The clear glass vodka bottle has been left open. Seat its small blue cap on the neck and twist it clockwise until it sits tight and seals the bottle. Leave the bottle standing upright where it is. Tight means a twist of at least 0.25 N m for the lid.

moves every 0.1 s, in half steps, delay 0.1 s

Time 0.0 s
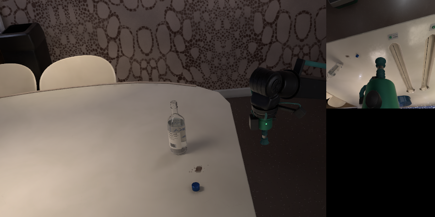C530 R553676487500600500497500400040e571639501

hold
R496506508500496500500
R488518521500488500500
R477532540500480500500
R467542557500474500500
R459552567500472500500
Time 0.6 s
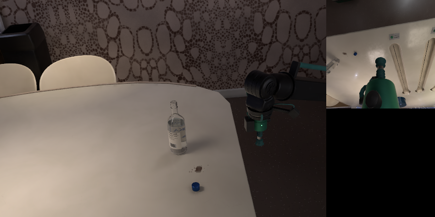C530 R549681493500600500508500400040e569642505

R456560574500470500500
R453566579500470500500
R454566581500472500500
R454566581500470500500
R454566578500470500500
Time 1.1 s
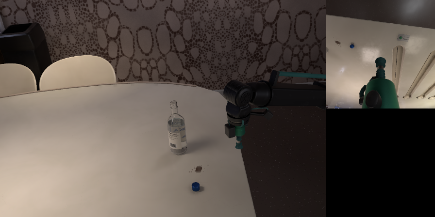C530 R536700515500600500538500407040e557660527

R453566576501472502500
R454568578501472502500
R456568577500472500500
R454572578500472500500
R455572575500470500500
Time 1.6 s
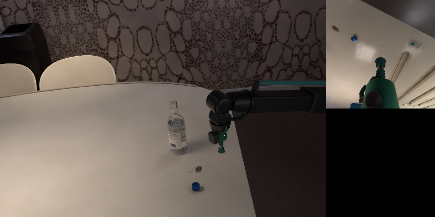C530 R524718536500600500561500420040e546677546

R455574572500470500500
R456576574501470502500
R459576570501472502500
R460578569500472500500
R460580569500472500500
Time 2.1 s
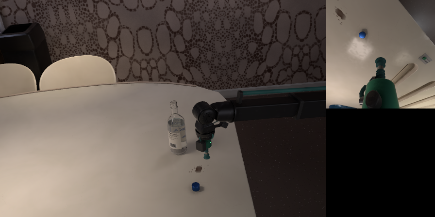C530 R512739555500600500580500440040e536695563

R461584563500472500500
R465588558500472500500
R470588552500470500500
R477578540501470502500
R483570529501472502500
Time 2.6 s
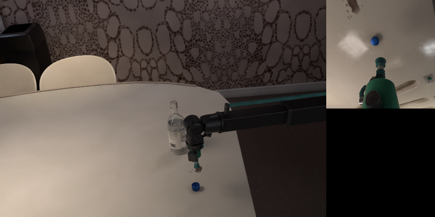C530 R504760569500600499592499461040e529712574

R490558517500478500500
R494542509500484500500
R498528504500488500500
R501514502
R500504500500498500500
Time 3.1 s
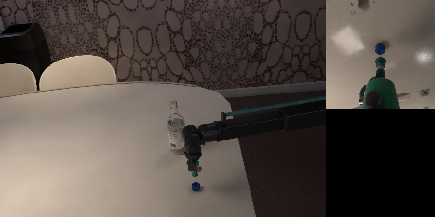C530 R502772573500600500597500477040e527724578

hold
hold
R502500499
R500510500
R498520501
R498530501
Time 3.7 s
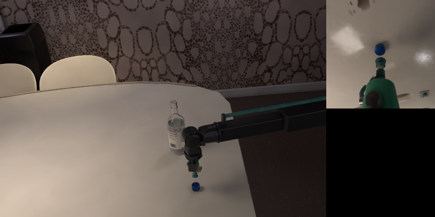C530 R502774573500600500597500477040e527726578

R498534501
R500534500
R500530500
R500524500
R500520500
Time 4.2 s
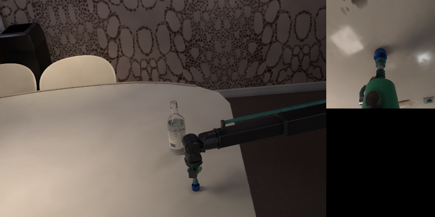C530 R502782573500600500597500477040e526733579

R500516500
R500510500
R500504500
R500502500500500500460
hold
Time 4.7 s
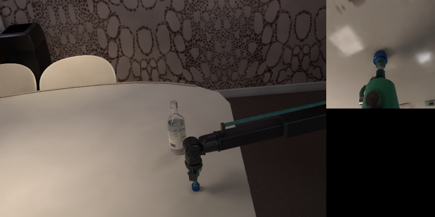C530 R502785573500600500597500477040e526737578

hold
hold
hold
hold
hold
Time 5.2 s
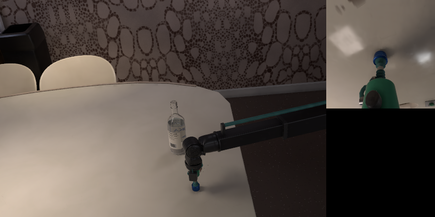C530 R502785573500600500597500477000e526737578

hold
R498482501500492500500
R498460504500484500500
R498436508500476500500
R499420516500472500500
R494402526500470500500
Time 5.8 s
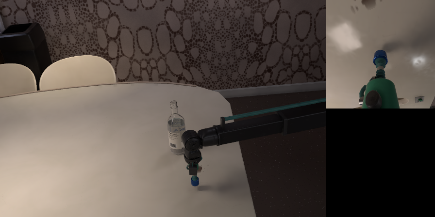C530 R502772575500600500600500494000e526725580

R492398535500470500500
R491398543500470500500
R490402548500470500500
R486402554500470500500
R485406559500470500500
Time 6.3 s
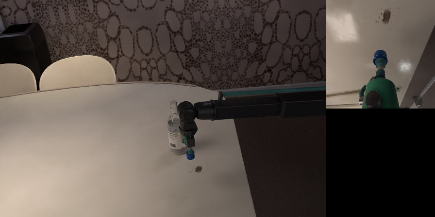C530 R499748585500600500598500519000e524706588

R484408565500470500500
R485412569500470500500
R484420575500470500500
R481422579500470500500
R480430584501470502500
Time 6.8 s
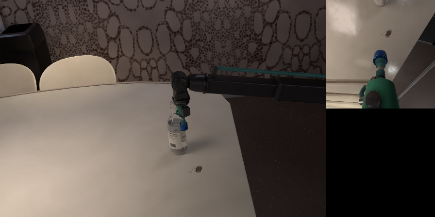C530 R495724603500600499589500546000e520684604

R479436590503470501500
R477444596502470499500
R476454599500470500500
R479470592500470500500
R482482583500470500500
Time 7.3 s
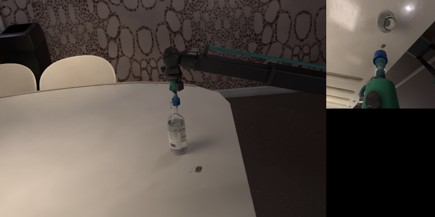C530 R490709628500600500573500568000e514669626

R483492570500474500500
R488500552500478500500
R492502535500484500500
R495502521501490502500
R497502509
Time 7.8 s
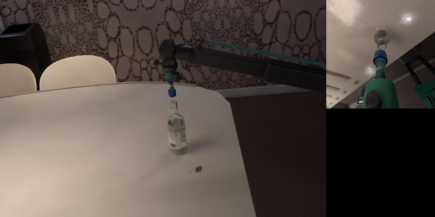C530 R486708643500600500558500582000e510667641

hold
hold
R501510504
R502522506
R502530506
R501532504
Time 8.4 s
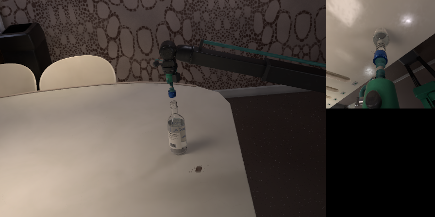C530 R486710644499600500557500582000e510669642

R501530504
R499526503
R500524500
R500524500
R500524500
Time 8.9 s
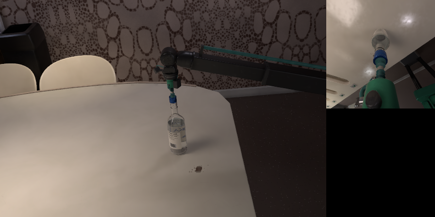C530 R486718645499600500557500582000e511676643

R497532499
R497534499
R497532499
hold
R497528499
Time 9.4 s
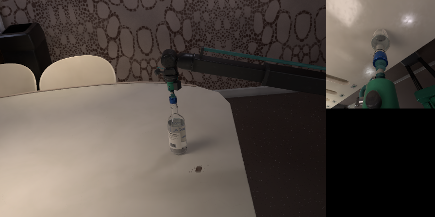C530 R486720645499600499557501582000e510678643

hold
hold
R499516498
R499504498
R499492498
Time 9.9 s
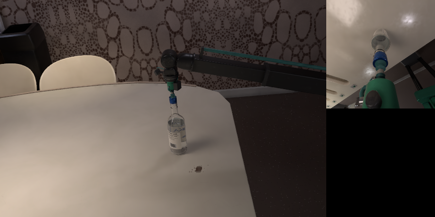C530 R486720645499600500557501582000e510678643

R501480497
R502478496
R503484493
hold
R501496497
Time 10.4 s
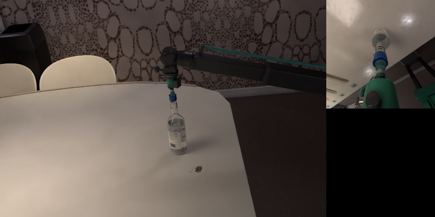C530 R486716644499600500557500582000e511675642

hold
hold
hold
R500506500
R501510502
R501514502
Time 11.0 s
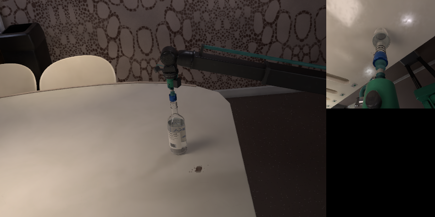C530 R487717644499600500557500582000e511675642

R500518500
R500522500
R500524500
R500522500
R500520500
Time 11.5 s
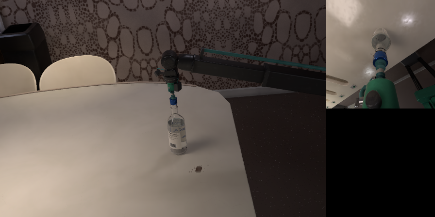C530 R487721644499600500557500582000e511679642

R500516500
R498512501
hold
hold
R500510500499526498500
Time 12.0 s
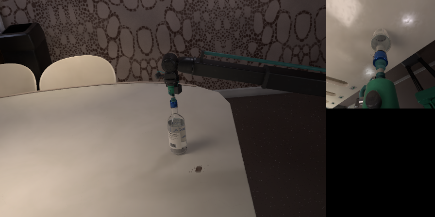C530 R487724644499600500557500582000e511682642

R499512498499556498500
R497514499500580500500
R497514499500594500500
R497516499499602498500
R497516499499602498500
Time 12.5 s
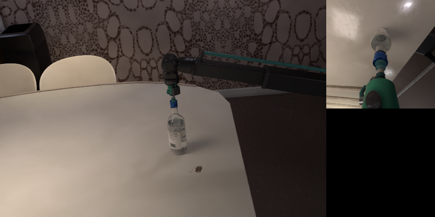C530 R487724644499600500591500542000e511682642

R497518499500602500500
R497518499500606500500
R497520499499604498500
R497520499499602498500
R496522501500604500500
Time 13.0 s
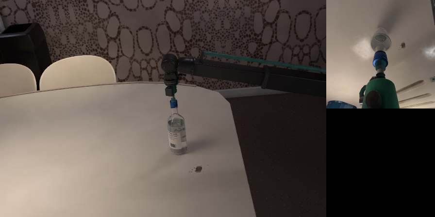C530 R486724644500600500583500444000e510682642

R496522501500604500500
R496524501500602500500
R496526501500602500500
R496526501500604500500
R496528501500602500500
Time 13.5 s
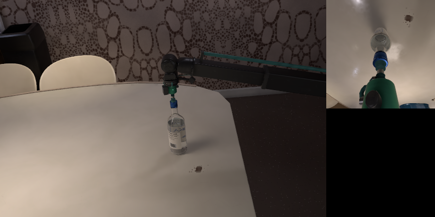C530 R486725644500600500512500401000e510683642

R496528501500602500500
R496530501499604498500
R496532501499604498500
R496532501500604500500
R496534501500602500500
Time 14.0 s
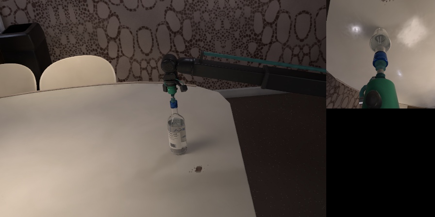C530 R486725644500600500421500438000e510683642

R496536501500596500500
R494538499499584498500
R494540499499570498500
R494542499502554499500
R493542500502542499500
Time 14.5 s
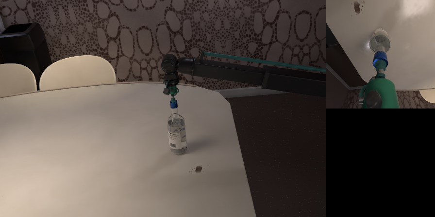C530 R486725644499600500400499509000e510683642

R493542500499538498500
R493542500499534498500
R493542500501530497500
R493542500501526497500
R494542499499520498500
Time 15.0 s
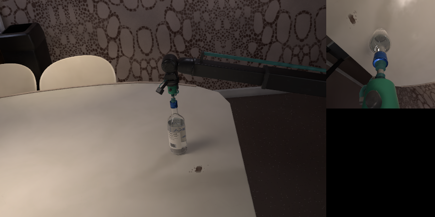C530 R486725644499600500407499536000e510684642

R494542499500516500500
hold
hold
R494536499501504497530
R496528501
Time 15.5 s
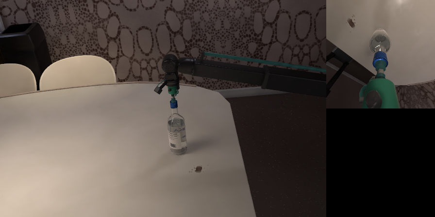C530 R486725644499600500411499545000e510683642

R497514499
R499496498
R500472500
R500450500
R500434500500500500500
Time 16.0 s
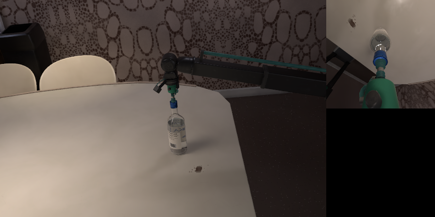C530 R486723644500600500411500546040e511680642

R500434500
R500440500
R500452500
R500466500
R500480500
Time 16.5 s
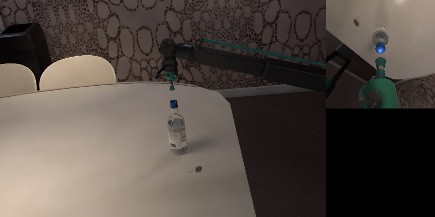C530 R486705644500600500411500546040e510664642

hold
R500500500
hold
hold
hold
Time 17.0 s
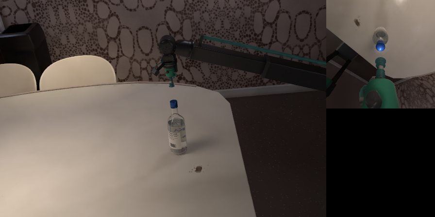C530 R486704644500600500411500546040e510663642

hold
hold
hold
hold
hold
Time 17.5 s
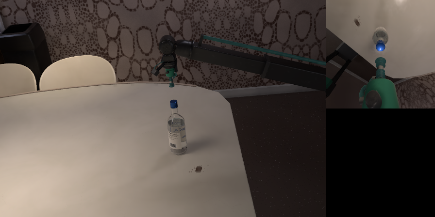C530 R486704644500600500411500546040e510663642

done
